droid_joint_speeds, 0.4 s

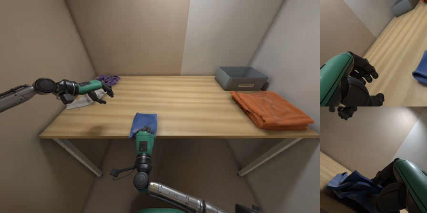R joints 22 11 -72 98 -74 -70 88, 461 85 51, 82 3 -57, 56 2 82, 4, tips 16 37 124, 21 57 127, 0 55 126, -12 48 121, -28 49 110. L joints 65 74 -61 101 105 -34 -28, 574 268 181, 30 -23 -93, -71 60 -38, 30, tips 15 -24 124, 21 -70 125, 4 -70 125, -13 -70 121, -28 -72 109. Torso joints 248. Base. Head 0 34. Camera 141 0 508, 75 0 -66, 0 -100 0

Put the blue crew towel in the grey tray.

[0.08, -0.11, 0.26, 0.35, 0.70, -0.08, -0.70, 1.00, 0.000, 0.000, 0.000, 0.000, 0.000, 0.000, 0.000, 0.000, 0.000, 0.000, 0.000, 0.000, 0.000, 0.000, 0.000, 0.00, 0.00, 0.00, 0.00, 0.00, 0.00, 0.00, 0.68, 0.000, 0.000, 0.000, 0.000, 0.000, 0.000, 0.000, 0.000, 0.000, 0.000, 0.000, 0.000, 0.000, 0.000, 0.000, -0.002, 0.000, 0.000, 0.000, 0.00, 0.00]
